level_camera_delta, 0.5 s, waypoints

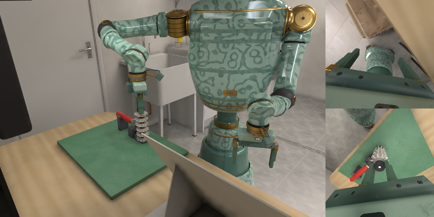R -104 373 867, 0 100 0, 23 0 -97, 28. L 297 507 681, 0 100 0, -97 0 23, 110. Camera 538, -1 40 92, 100 4 0

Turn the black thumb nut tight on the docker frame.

R500500500500487500511 L500500500
